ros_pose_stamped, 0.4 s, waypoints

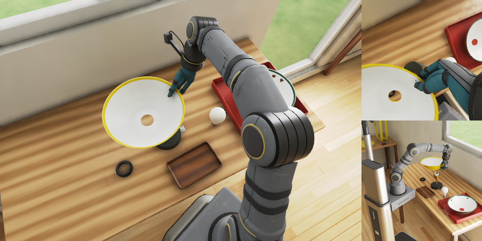R 466 -158 229, 7 81 -59, -4 -59 -81, 1, tips 13 33 104, 20 46 106, 5 47 105. Base. Camera 180 107 797, 32 -34 -88, -71 -70 1
pose: {position: {x: 0.4664, y: -0.1578, z: 0.2295}, orientation: {x: -0.890, y: 0.033, z: -0.021, w: 0.453}}
gripper: {position: 0.0007}
thumb: {thumb_x: 0.0131, thumb_y: 0.0332, thumb_z: 0.1037}
index: {index_x: 0.0196, index_y: 0.0464, index_z: 0.1056}
middle: {middle_x: 0.0053, middle_y: 0.0466, middle_z: 0.1049}
base: {forward: 0.0000, left: 0.0000, turn_left: 0.000}

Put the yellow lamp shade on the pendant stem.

pose: {position: {x: 0.4490, y: -0.2150, z: 0.2300}, orientation: {x: -0.888, y: 0.033, z: -0.019, w: 0.457}}
gripper: {position: 0.0000}
thumb: {thumb_x: 0.0140, thumb_y: 0.0448, thumb_z: 0.0993}
index: {index_x: 0.0183, index_y: 0.0383, index_z: 0.1024}
middle: {middle_x: 0.0048, middle_y: 0.0399, middle_z: 0.1019}
